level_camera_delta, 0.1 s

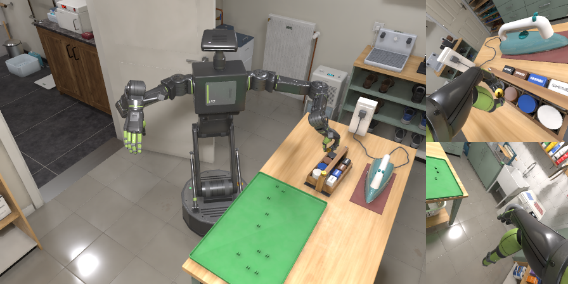R -298 906 1085, 0 100 0, -4 0 -100, 96, tips 15 -12 123, 21 106 124, 4 106 125, -13 107 122, -28 104 102. L 584 1112 1281, -1 100 0, -96 -1 -28, 18, tips 16 -29 125, 24 -63 125, 6 -62 124, -10 -43 56, -22 -42 51. Base. Camera 1256, 0 64 77, 100 0 0

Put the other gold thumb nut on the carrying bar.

Rt500500500 L529496513500482500485t501490498i499507498m500503500r500501501l500500500 B500500500
